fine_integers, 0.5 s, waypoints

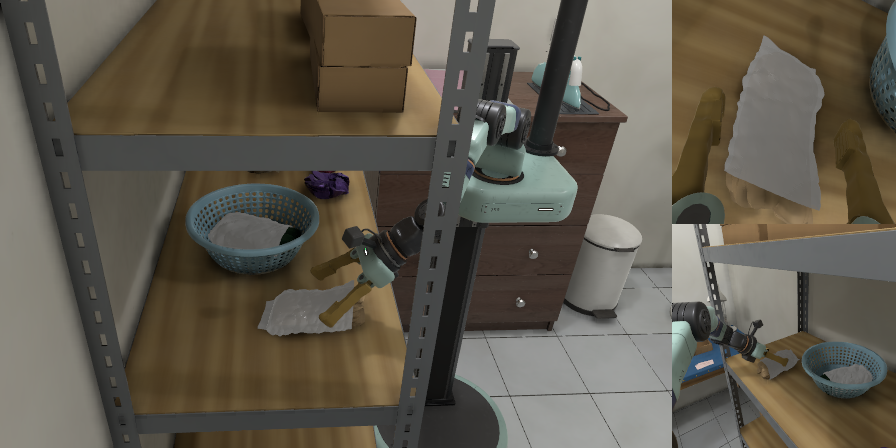R 382 -384 51, 2 -77 -64, -100 -8 6, 100. Camera 1145 -446 673, -84 8 -53, 7 100 4
38238,-38406,5125,17834,-16026,7758,10000

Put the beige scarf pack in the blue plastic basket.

38304,-39169,2607,17823,-16118,7851,6000
